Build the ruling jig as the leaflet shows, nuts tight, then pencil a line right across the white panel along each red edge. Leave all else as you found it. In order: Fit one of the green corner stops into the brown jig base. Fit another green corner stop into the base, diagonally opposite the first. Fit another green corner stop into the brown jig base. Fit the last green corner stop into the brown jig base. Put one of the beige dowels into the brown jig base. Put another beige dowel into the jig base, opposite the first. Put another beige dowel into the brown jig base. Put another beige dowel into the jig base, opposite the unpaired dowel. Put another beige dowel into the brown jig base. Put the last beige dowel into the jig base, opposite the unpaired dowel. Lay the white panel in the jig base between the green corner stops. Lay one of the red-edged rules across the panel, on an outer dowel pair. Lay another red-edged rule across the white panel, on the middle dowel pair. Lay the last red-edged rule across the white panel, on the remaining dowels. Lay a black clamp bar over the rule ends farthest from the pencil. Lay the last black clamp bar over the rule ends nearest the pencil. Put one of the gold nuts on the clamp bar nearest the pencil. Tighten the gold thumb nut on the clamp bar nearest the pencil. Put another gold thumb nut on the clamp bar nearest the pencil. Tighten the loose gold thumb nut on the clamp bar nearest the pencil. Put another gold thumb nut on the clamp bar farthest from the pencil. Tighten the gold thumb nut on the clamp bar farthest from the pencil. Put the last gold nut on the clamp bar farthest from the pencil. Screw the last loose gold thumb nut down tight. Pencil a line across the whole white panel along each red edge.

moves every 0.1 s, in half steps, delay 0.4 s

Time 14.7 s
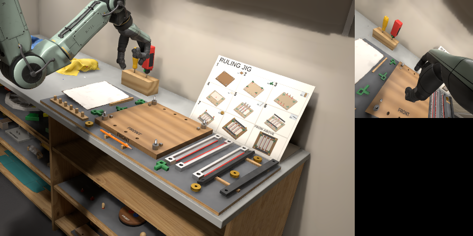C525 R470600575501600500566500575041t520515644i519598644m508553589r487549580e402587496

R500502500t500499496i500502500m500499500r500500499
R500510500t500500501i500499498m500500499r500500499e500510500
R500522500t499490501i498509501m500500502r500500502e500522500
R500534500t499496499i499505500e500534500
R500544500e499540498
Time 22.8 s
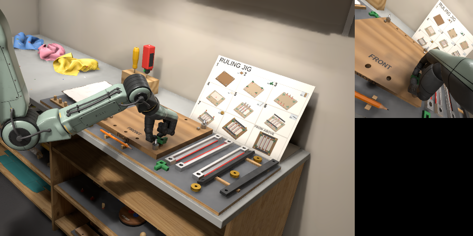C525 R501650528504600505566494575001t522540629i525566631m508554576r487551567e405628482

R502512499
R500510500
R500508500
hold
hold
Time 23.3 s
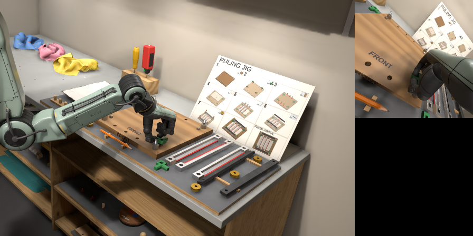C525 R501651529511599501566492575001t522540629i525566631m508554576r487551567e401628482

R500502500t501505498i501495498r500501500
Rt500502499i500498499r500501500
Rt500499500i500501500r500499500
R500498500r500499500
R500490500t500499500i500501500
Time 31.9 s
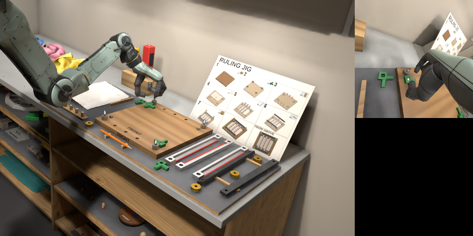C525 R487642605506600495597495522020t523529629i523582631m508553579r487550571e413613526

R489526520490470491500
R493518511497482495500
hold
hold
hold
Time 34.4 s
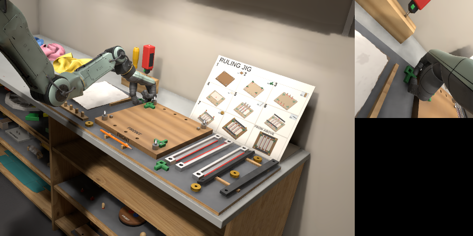C525 R482657617521597484576494565000t522540628i525566630m508552587r487549577e410614527

R563456429498550500500m500500496r500501497
R571480423498556500500t501505497i501496497m500500496r500501497
R572496417498558501500t501506497i501495497m500501497r500501497
R572502417498558500500t501507497m500501498
R573508415498558500500i501494497m500501498r500501498
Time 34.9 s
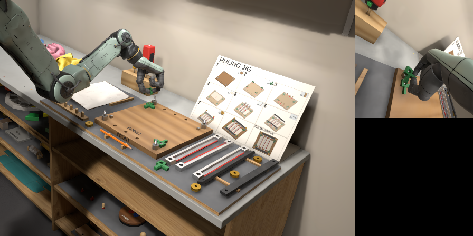C525 R491638606516597480590493542000t522540629i525566631m508552580r487549572e414611529

R573512415498558500500m500501499
R572516417498556500500r500501499
R572520419498556500500
R572522419498556500500
R567524422498552500500
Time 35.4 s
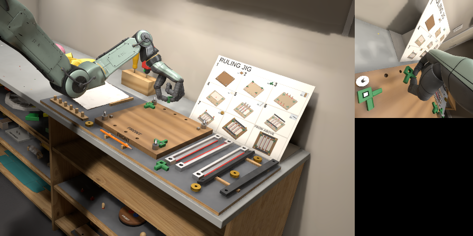C525 R510639583503597475599495489000t522540629i525566630m508554576r487551568e425606531

R553530437498542500500
R538536456500530498500
R520526476500516498500
R506508491
Rt501506497i501495497
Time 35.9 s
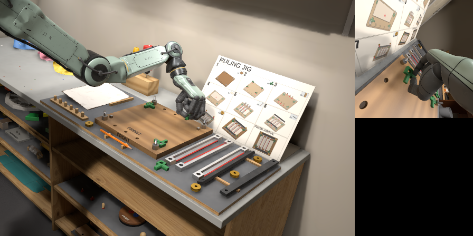C525 R528645561489596476581495442001t522540629i525566630m508554576r487552567e442594531

Rt501504498i500497498
R500500500t501503499i500498499m500500501r500500501
R502502499504506499500m500499502r500499502
R502504499508512500500m500499503r500499503
R502506499506510500500
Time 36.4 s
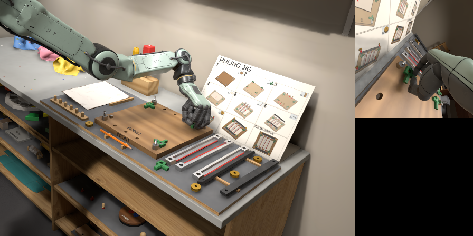C525 R532649557487596477575494434001t522540629i525566630m508554576r487552567e448588531

R500508498
R500508500
R500510500
R502510500
R502508500
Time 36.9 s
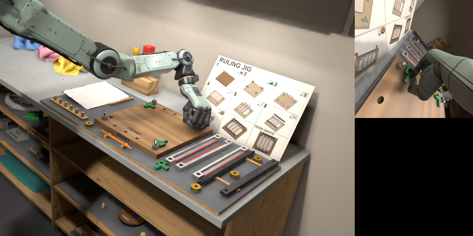C525 R532650557486597482571497429000t522540629i525566630m508553579r487551570e449587531

R500506500t501503498i501497498
Rt501504498i501496498r500500499
Rt501505498i501495498m500501498
Rr500501498
hold
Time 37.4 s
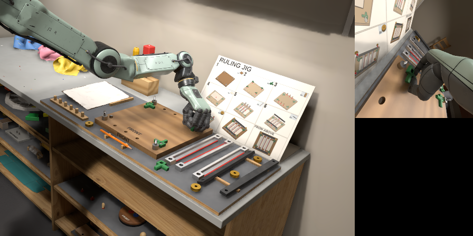C525 R532652556487597482571497429000t522540628i525567631m508553579r487551570e449586531

Rt500502499i500498499m500500501r499500500
R500502500t500499500i500500499m500499502r500499501
Ri500501500
R500500500t500499500
R500490500t501498500i500502500
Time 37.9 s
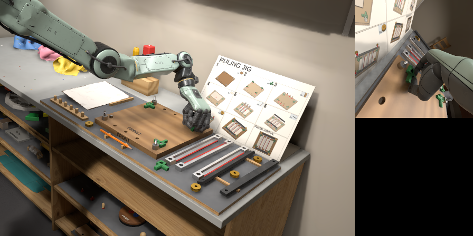C525 R532652556487597482571497429001t522540628i525567631m508554577r487552568e449586531

R498480500t501497500i500503500
R493476488t500494501i499508500m500500502r500499502
R486476472500500498500t500491502i498511500m500499506r500499506
R482476463503498497500t500491502i498511500m500500507r500499507
R481476462t501495500m500500507r500499507
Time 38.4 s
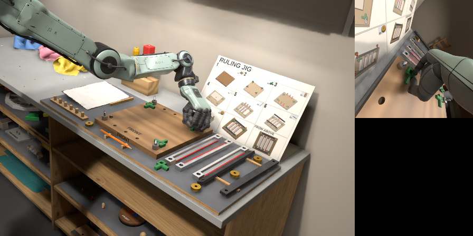C525 R532651556487597482571497429003t522539628i525568630m508553579r487551569e449586531

R478480455502500499500t501499499
R472482446503498497500t500502499m500500503
R468484437503498497500i500501500r500500501
R467484432503498497500r500500501
R463484425503498495500
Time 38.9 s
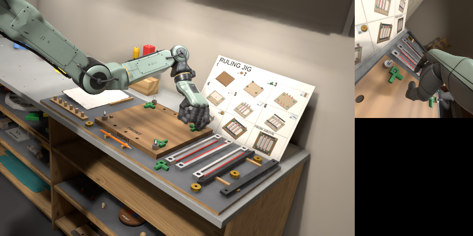C525 R528644549489598484571496430020t522528629i523582630m508553587r487549578e443597524

R459486418503498495500
R456488411503498495500
R451492399504498493500
R446500394506496493500
R447520390506496493500
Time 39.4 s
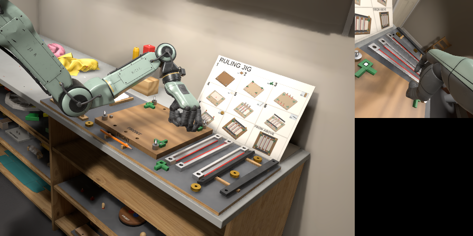C525 R519640530494599488573496431018t522530628i523583630m508553589r487549579e432612511

R448538392506496493500
R455542408503498495500
R464536431503498497500
R482520465
R494506490
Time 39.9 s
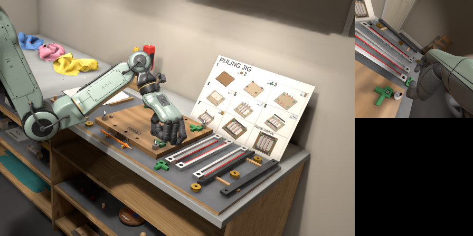C525 R506641503502600494575495434018t522530628i523583630m508553589r487549579e413625492

R500500500498502500500
hold
hold
R508524510500502500500t500502500i500498500
R514548518500504500500t500505500i500495500
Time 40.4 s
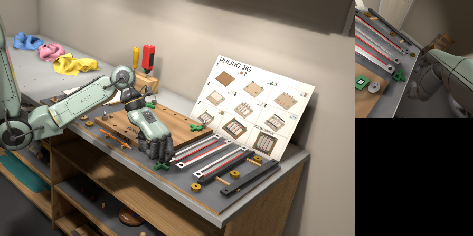C525 R499647491504600496576494435018t522530628i523583630m508553589r487549579e398629483

R512548517
R508538510i501495500
R503526503i501495500
R500516500t500501500i501495500
Rt500502500i500495500
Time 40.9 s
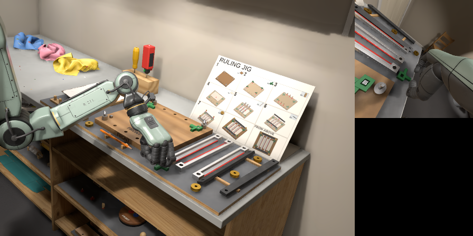C525 R501654493504600496574494433014t522533628i523580631m508553589r487549579e399629483

Rt500503500i500495500
Rt500503500i500495500
Rt500503500i501495500
Rt500503500i501495500
Rt500504500i501495500
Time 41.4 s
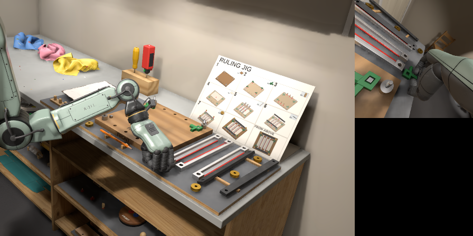C525 R502658494504600496574494433007t522537628i524572631m508553589r487549579e398629483

Rt500501499i500499499
R500500500t500503498i500497497m500500498r500500498
R500490500t501505497i501495496m500500496r500500496
R499474504500498500500
R489448520500488500500t501507498i501494497m500500496r500500496
